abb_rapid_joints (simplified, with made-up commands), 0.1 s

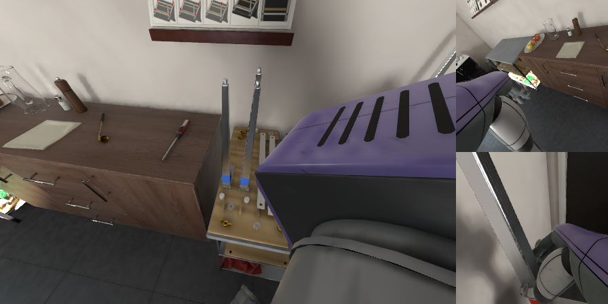R joints -8 45 93 62 12 -57 88, -48 -892 158, 33 -58 -75, -87 -49 0, 21, tips 14 27 124, 24 63 125, 6 63 125, -10 43 56. L joints 28 125 36 76 118 -89 8, 435 407 580, 0 0 -100, -100 0 0, 96, tips 15 12 123, 21 -106 124, 4 -106 125, -13 -107 122. Torso joints 382. Base. Head -50 45. Camera 154 -63 521, 45 -54 -71, -77 -64 0
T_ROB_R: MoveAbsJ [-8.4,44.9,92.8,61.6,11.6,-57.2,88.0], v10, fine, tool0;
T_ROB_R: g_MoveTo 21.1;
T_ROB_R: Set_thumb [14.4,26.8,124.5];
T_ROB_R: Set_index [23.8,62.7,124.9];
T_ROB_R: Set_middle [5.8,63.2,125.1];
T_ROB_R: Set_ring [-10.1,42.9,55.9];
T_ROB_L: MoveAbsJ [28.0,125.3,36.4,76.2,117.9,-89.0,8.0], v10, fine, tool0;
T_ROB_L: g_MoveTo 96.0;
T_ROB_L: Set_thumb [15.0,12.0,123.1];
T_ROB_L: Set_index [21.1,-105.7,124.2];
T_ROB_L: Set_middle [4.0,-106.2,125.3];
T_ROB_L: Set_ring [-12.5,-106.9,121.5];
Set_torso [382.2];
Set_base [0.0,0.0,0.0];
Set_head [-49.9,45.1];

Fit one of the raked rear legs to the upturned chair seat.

T_ROB_R: MoveAbsJ [-8.2,44.6,92.5,61.6,11.5,-56.8,88.1], v20, fine, tool0;
T_ROB_R: g_MoveTo 6.1;
T_ROB_R: Set_thumb [17.4,58.2,113.1];
T_ROB_R: Set_index [21.2,47.6,119.5];
T_ROB_R: Set_middle [5.3,47.9,118.1];
T_ROB_R: Set_ring [-10.1,42.9,55.8];
